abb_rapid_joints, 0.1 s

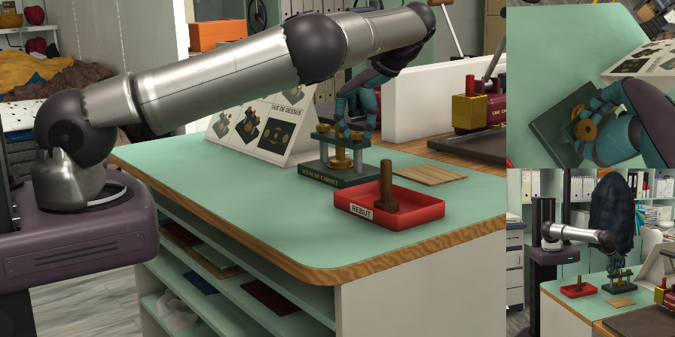R joints 24 75 80 54 -36 91 -89, 612 119 108, 1 0 -100, -48 88 -1, 25, tips 15 25 125, 24 65 126, 6 66 126, -10 40 66, -21 39 59. Torso joints 621. Camera -53 -908 382, 38 89 -27, 91 -41 -7
MoveAbsJ [24.4,74.7,80.4,53.9,-35.5,91.0,-89.3], vmax, fine, tool0;
g_MoveTo 24.9;
Set_thumb [15.1,25.4,125.2];
Set_index [24.3,65.0,125.8];
Set_middle [6.3,65.6,126.2];
Set_ring [-9.7,40.2,65.9];
Set_little [-21.4,39.4,59.2];
Set_torso [620.7];

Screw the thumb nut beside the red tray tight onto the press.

MoveAbsJ [31.8,71.9,79.8,65.8,-35.0,74.6,-71.4], vmax, fine, tool0;
g_MoveTo 8.6;
Set_thumb [16.0,38.8,121.6];
Set_index [22.8,60.4,124.3];
Set_middle [6.3,60.6,123.7];
Set_ring [-9.8,40.6,65.3];
Set_little [-21.4,39.4,58.2];
Set_torso [621.6];
